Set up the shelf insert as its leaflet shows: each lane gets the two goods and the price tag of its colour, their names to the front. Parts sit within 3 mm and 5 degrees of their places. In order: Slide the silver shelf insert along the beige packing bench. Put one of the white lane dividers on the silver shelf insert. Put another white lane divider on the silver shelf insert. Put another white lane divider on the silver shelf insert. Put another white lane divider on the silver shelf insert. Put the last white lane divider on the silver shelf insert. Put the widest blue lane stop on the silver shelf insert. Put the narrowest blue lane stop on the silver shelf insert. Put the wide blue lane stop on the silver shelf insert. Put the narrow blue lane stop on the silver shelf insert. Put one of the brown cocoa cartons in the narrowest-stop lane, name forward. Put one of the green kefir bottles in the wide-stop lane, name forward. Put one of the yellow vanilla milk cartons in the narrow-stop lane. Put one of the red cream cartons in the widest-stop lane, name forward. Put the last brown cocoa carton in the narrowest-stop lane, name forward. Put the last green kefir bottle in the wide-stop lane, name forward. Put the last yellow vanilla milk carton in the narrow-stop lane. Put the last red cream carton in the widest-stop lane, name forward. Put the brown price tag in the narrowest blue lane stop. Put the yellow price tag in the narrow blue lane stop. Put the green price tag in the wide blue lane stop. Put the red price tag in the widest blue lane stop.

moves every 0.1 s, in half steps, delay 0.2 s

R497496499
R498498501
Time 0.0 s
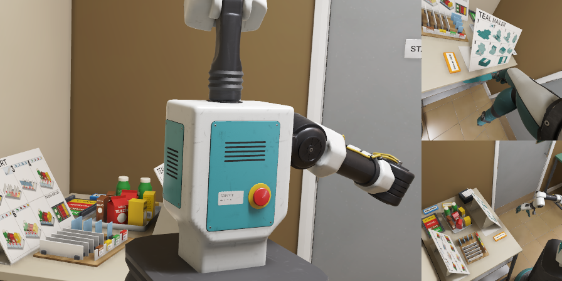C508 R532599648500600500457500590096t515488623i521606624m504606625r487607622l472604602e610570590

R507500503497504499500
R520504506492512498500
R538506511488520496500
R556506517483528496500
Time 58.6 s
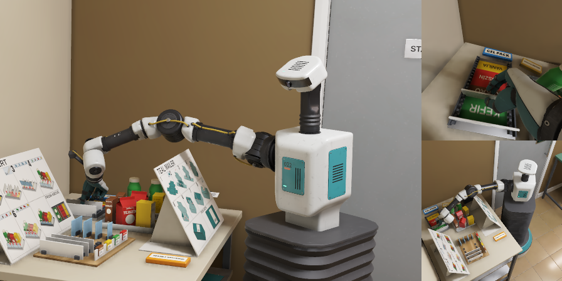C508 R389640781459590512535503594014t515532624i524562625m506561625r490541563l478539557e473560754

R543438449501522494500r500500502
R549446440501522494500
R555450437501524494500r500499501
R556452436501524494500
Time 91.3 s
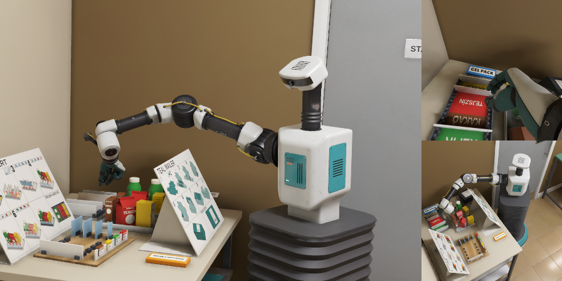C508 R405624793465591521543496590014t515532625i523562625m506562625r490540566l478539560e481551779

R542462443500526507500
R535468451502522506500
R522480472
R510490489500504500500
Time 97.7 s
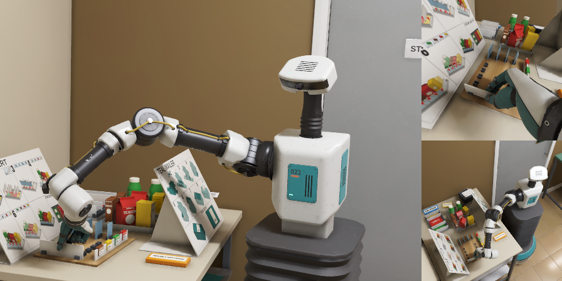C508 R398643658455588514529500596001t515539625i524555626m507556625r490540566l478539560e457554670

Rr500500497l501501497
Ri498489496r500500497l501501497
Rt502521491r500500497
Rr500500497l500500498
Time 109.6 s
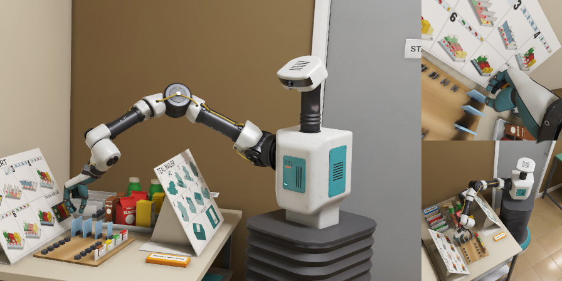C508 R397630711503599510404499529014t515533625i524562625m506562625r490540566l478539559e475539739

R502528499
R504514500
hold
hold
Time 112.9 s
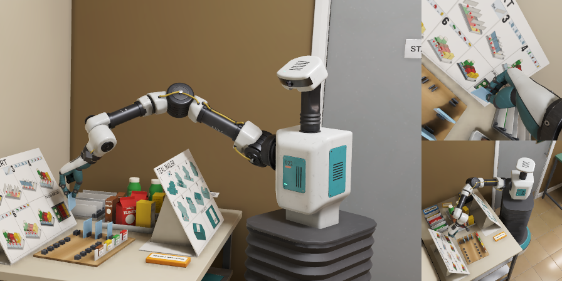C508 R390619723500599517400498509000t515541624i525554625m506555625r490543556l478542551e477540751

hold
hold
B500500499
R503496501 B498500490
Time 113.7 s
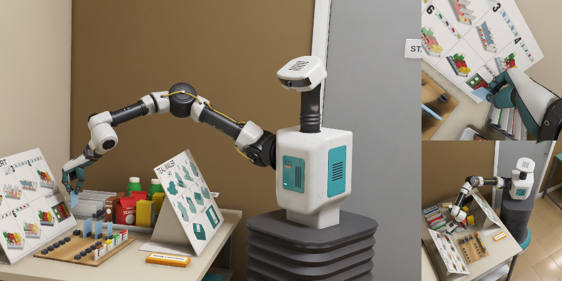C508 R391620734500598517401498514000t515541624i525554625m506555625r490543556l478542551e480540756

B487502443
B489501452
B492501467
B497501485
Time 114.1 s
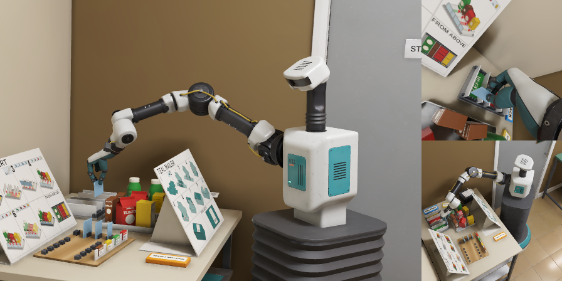C508 R405619771503599516405498531000t515541624i525554625m506555625r490543556l478542551e495540777

hold
hold
hold
hold
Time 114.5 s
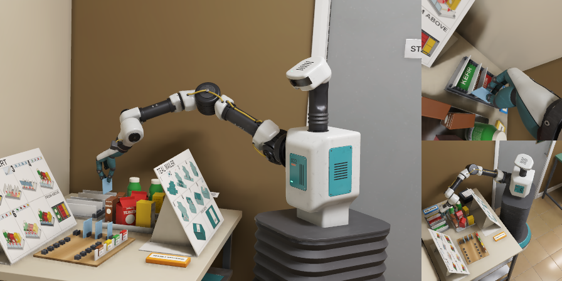C508 R409619779504599516406498535000t515541624i525554625m506555625r490543556l478542551e501540783

hold
hold
hold
hold
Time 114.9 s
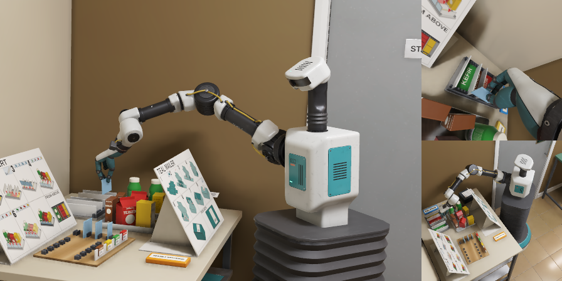C508 R409619779504599517406498535000t515541624i525554625m506555625r490543556l478542551e501540783

R502502522501492502500
R501506547502484503500
R503512560505480504500
R504512554510480501500
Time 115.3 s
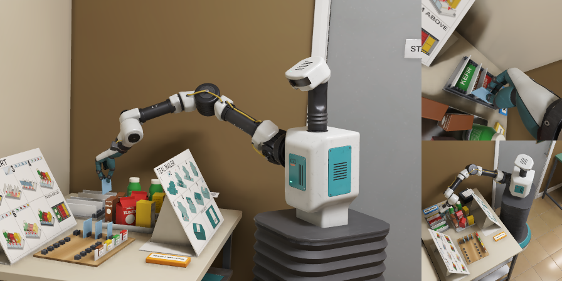C508 R409620784502598517405497530000t515541624i525554625m506555625r490543556l478542551e503542788

R503512538512484500500
R502510522512488500500
R504504510
Rt504521491i496488495m500490495
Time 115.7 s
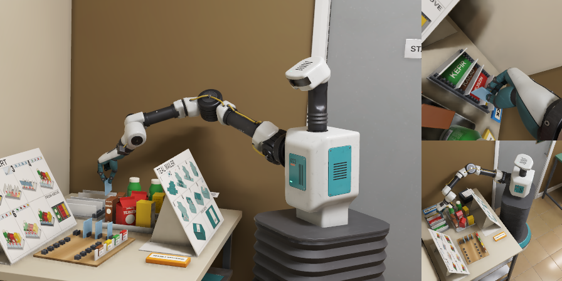C508 R408623793499597524402495519000t515541624i525554625m506555625r490543556l478542551e505546793

hold
hold
R506504501501504502500
R506510501501506502500
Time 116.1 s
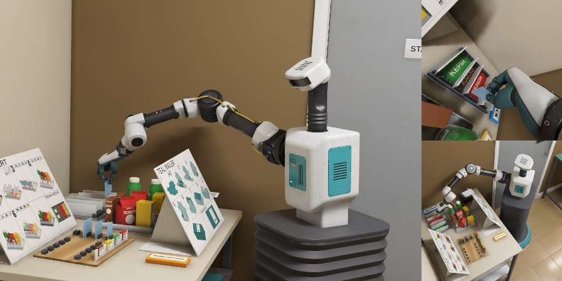C508 R408624793499597525402495517000t515541624i523554625m507555625r490543556l478542551e505547793

R506512498501504502500
R505510497
R505510497
R502508496
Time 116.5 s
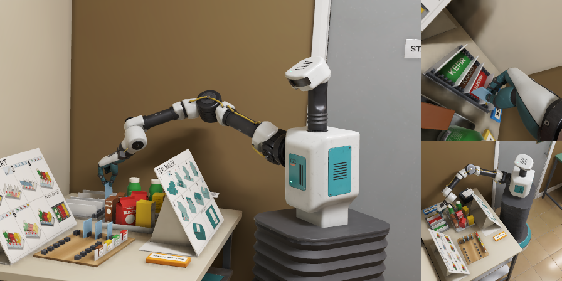C508 R409627794499597526402494520000t515541624i523554625m507555625r490543556l478542551e504547793

R503506498
R503506498498502501500
R504504500496502500500
R504504502494500502500
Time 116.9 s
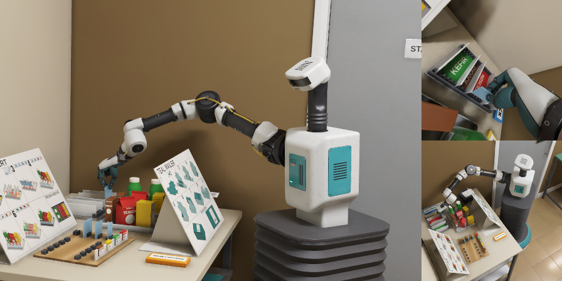C508 R408629793499597526402493520000t515541624i523554625m507555625r490543556l478542551e503548792

R506506506489500502500
R508510509488500503500
R506510510486500504500
R505510508486500504500
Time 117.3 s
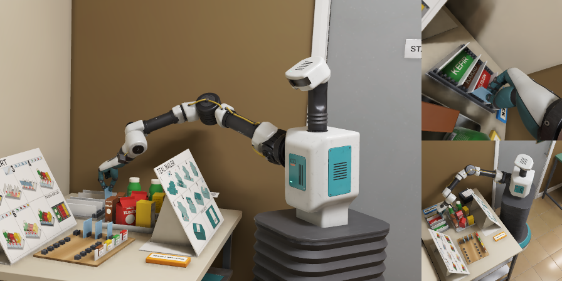C508 R409632794498598520402494521000t515541624i523554625m507555625r490543556l478542551e504550794

R505504504489500502500
hold
hold
hold
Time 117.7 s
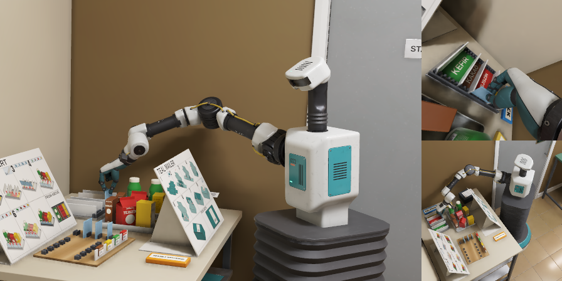C508 R409634795496599512403494521000t515541624i523554625m507555625r490543556l478542551e506554798

hold
R506496498
hold
R506496498
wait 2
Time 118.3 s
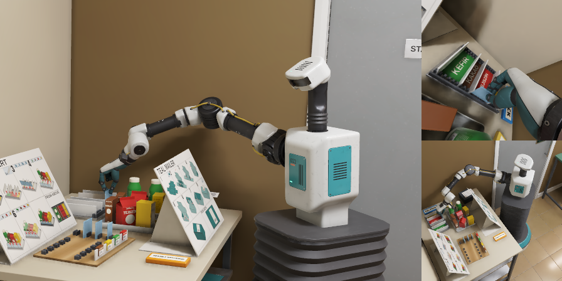C508 R409634795496599512403494521000t515541624i523554625m507555625r490543556l478542551e506554798

R506496498500498500500t503521492i498489496
R506496498500496500500
R506496498498496501500
R503498498498496501500
R503506498
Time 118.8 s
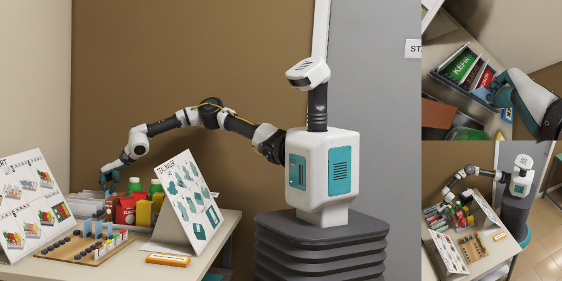C508 R409634795496599512402494520000t515541625i524554626m507555625r490543556l478542551e506554799

R504514500
R504518500
R504516500
R506508498
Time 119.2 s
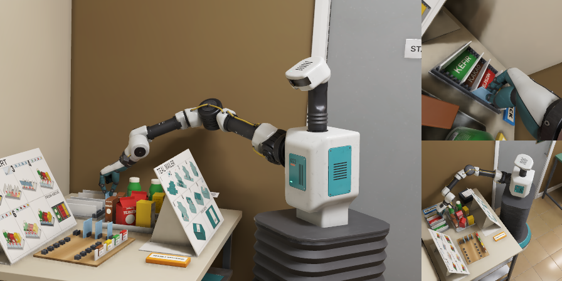C508 R409637795496599511402494518000t515541625i524554626m507555625r490543556l478542551e506555799

R506498498500500500500
R506498498
hold
Rt502516494i498491496m499492496
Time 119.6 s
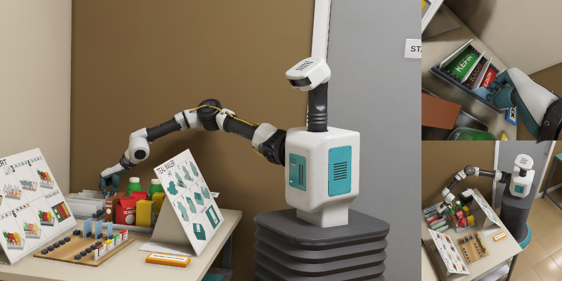C508 R409638795496599511402494518000t515541625i524554626m507555625r490543556l478542551e505556798

Rt501505498i499497499m500497499
Rt500499500i500501500m500501500
Rt500497500i500503500m500503500
Rt500496500i500505500m500505500
Rt500492500i500507500m500508500r500498504l500498503
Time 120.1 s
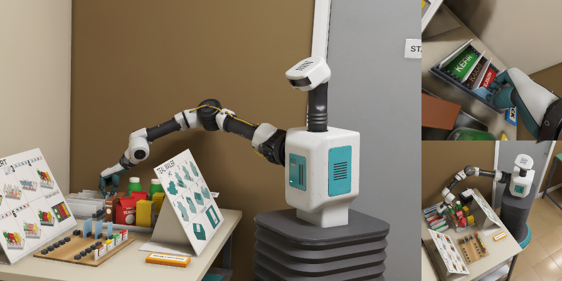C508 R409639795496599511402494518001t515539625i523555626m507555625r490543556l478542551e505556798

Rt500494500i500505500m500504500r500499504l500499503
Ri500502500r500498507l501498506
R505490497m499499500l501500503
R505470497502502499500i500499500r500500503l500500503
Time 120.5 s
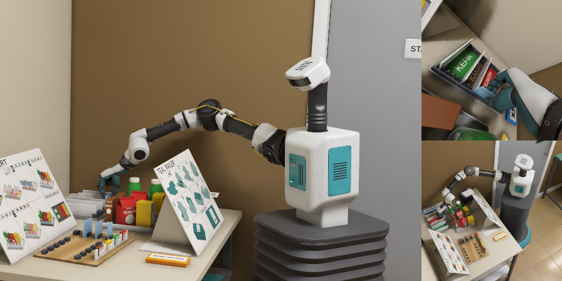C508 R409639795496599511402494518014t515533625i523562626m507562625r490541559l478541553e505556798

R508448495502504499500r500500502l500500502
R517432482506514494500r500500502
R528430470511522488500t500501500r500500502
R538432459515528486500l500500501
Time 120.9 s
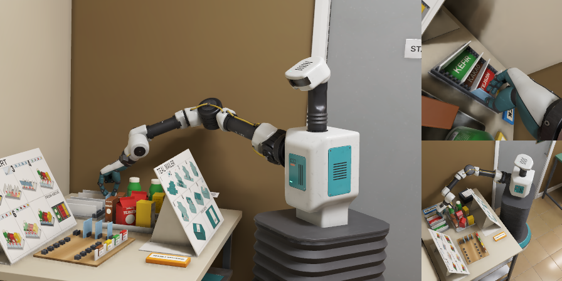C508 R409634795497599512402495520015t515532625i523561626m506562625r490541564l478540557e507554799

R547436455516530488500r500500501
R555440456516532488500
R562442456517532486500l501499501
R567446460516532488500
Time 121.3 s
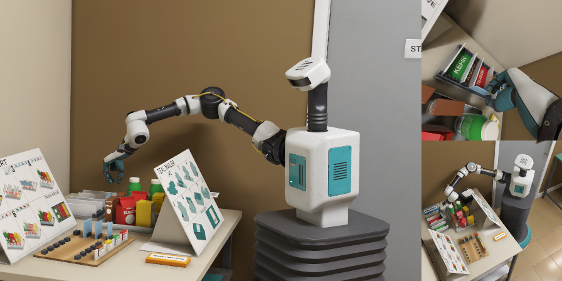C508 R417621788508598520407500537014t515533625i523561626m506561625r490541566l478540559e506542793

R570450465517530489500
R567458471515526490500
R559466477512522490500
R535480485506514494500
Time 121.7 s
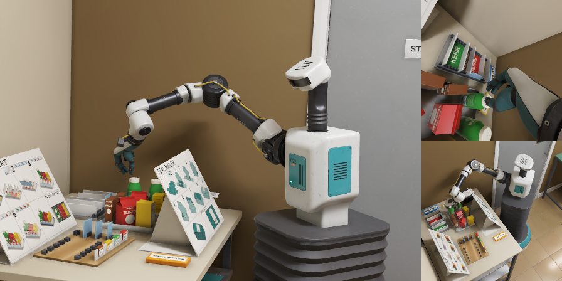C508 R432608780522593529419500559013t515533625i523561626m506561625r490540566l479539560e508529783

R513490494
hold
hold
hold
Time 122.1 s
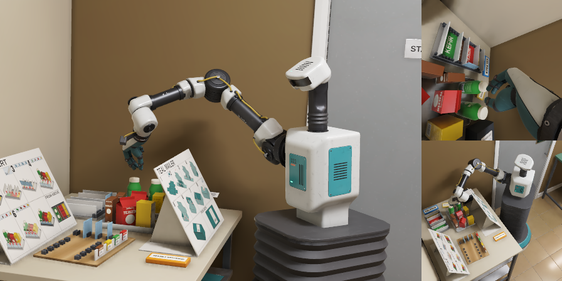C508 R438605778527591531425500566013t515533625i523561626m506561625r490540566l479539560e508527781

hold
hold
hold
R502496499
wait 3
B500500504
B500501515
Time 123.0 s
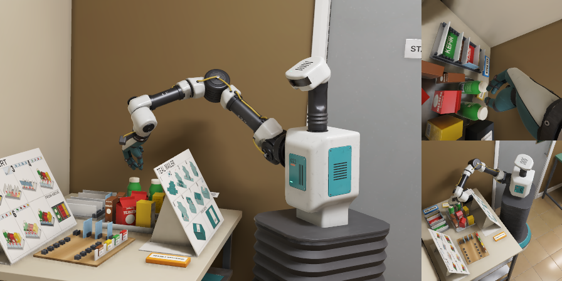C508 R438605778528591531424501566013t515533625i523561626m506561625r490540566l479539560e508527780

B500503531
B500504545
B500505558
R502496496 B500505565
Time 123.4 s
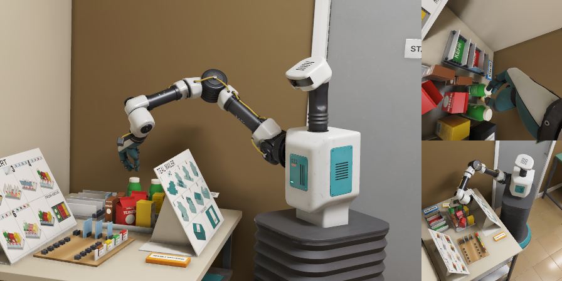C508 R434605767525591532420501561013t515533625i523561626m506561625r490540566l479539560e505527776

B500505570
B500505569
B501505564
B501505556
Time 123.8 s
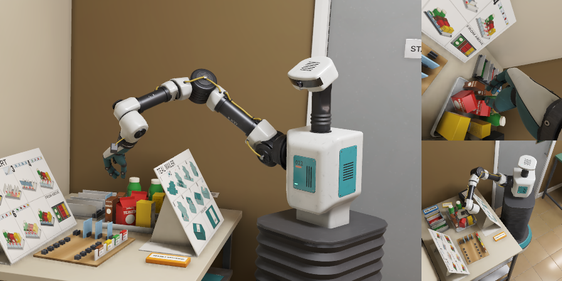C508 R426605727518591538409501541013t515533625i523561626m506561625r490540566l479539560e493527750

B500504543
B500502528
R505496504500500500500 B500501512
hold
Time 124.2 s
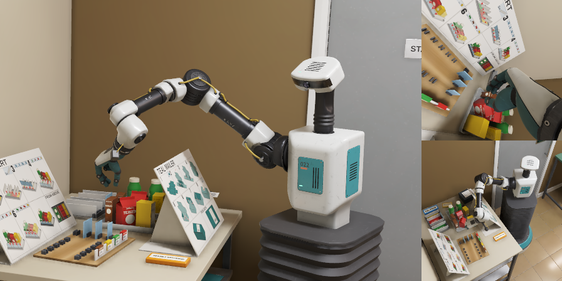C508 R426605704513591540404501529013t515533625i523561626m506561625r490540566l479539560e489527737

hold
hold
hold
R503522498
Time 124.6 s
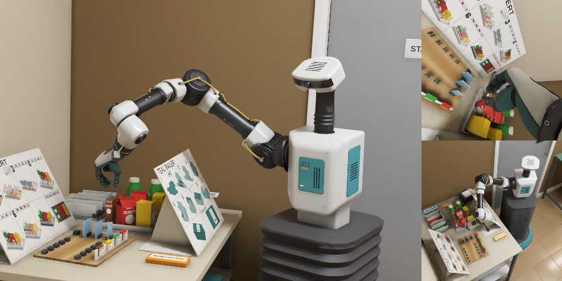C508 R426605703512591540404501528013t515533625i523561626m506561625r490540566l479539560e489527734

R503548498
R501566497
R501566497499500503500
R503560498
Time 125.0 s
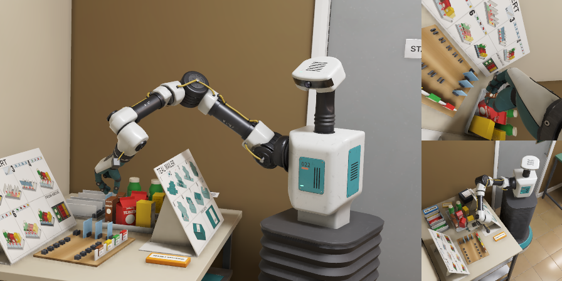C508 R426612702512591540404501528013t515533625i523561626m506561625r490540566l479539560e487529733

R505550497498498501500
R503528498
hold
hold
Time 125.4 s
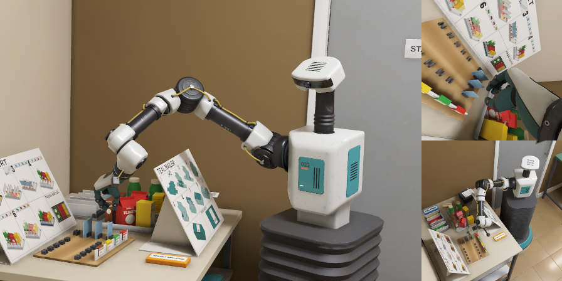C508 R426625701512591540404500528013t515533625i523561626m506561625r490540566l479539560e484533728

hold
hold
R503518501
R503540501
R503550501501500502500
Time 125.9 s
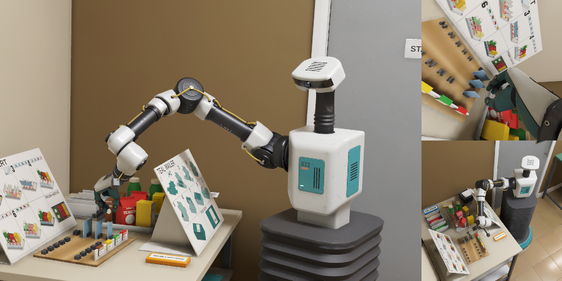C508 R426625701511591539404500528013t515533625i523561626m506561625r490540566l479539560e484534728

R501544502
R503536501
R503528501
R504514502
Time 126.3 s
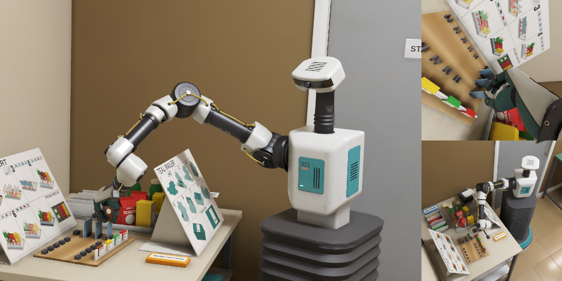C508 R426635702511591540404500528013t515533625i523561626m506561625r490540566l479539560e482538723

hold
hold
hold
hold
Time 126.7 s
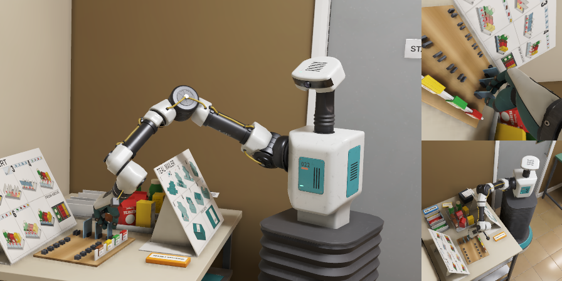C508 R426639702511591540404499528013t515533625i523561626m506561625r490540566l479539560e481540721

Rt500506500i500494500m500495500
hold
Rt500506500i500494500m500495500
Rt500506500i500493500m500495500
Rm500495500
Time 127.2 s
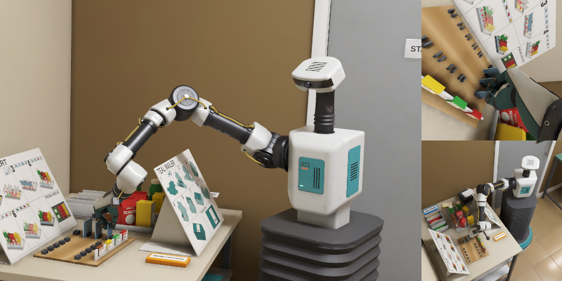C508 R426639702511591540404499528004t515537625i524556626m506557625r490540566l479539560e481540721

Rt500504499i500497499m500499500
Rt501512495i498494497m500497497r500500499l500500499
Rt502521492i498492496m500494496r500500497l500500497
Rt503525489i497490495m499491495l501500497
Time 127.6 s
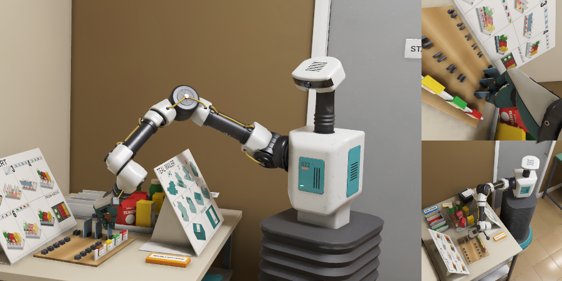C508 R426639702511591540404499528001t515538626i524553626m506555626r490540566l479539560e481540721

R504496500i497490495m499492496r500500497
Ri497490495r500500497l501501497
Ri498490495r500500497
Ri498490495r500500497l500500498
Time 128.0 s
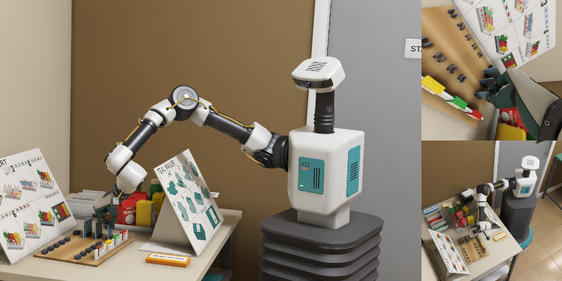C508 R426639702511591540404499528000t515539625i523552626m506553624r490540563l479539557e481540721

Ri498490495r500500497l500500498
hold
hold
R502474499i498490495m500493497r499501498l500501498
R502450499
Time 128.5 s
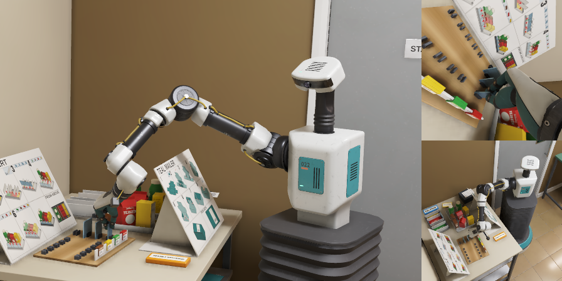C508 R426639702511591540404499528000t515539625i523552626m506553624r491540559l479540553e481540721

R499428503501500502500
R490420511501498502500i497492496m499492496r500501499l500501499
R468428528501492502500
R446448546502490503500
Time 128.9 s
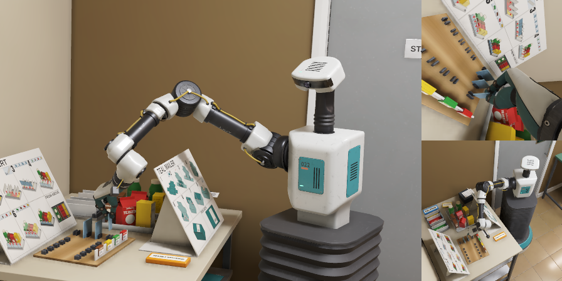C508 R425629702510591540404499527000t514539625i524550626m506554625r490541557l479541551e483536725

R432472560502488503500t505524490i498492496r500502499
R429486567502486503500
R430488569504486502500
R435484570506488501500
